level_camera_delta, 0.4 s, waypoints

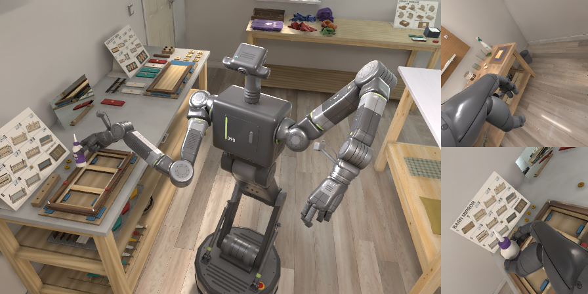R -586 873 1078, -76 39 -53, -40 36 84, 34, tips 16 21 124, 24 70 125, 6 70 125, -10 43 56, -22 42 51. L 289 760 640, 0 100 1, 75 0 66, 46, tips 15 -16 124, 24 -77 125, 6 -77 125, -10 -40 66, -22 -39 60. Base. Camera 1119, 1 62 79, 100 -1 0

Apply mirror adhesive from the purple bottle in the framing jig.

R510505523505495502486t501518496i499491498m500492497r500499500l501499501 L500499500500500500499t500500500i500501500m500499500r500500500l500500499 B500500500
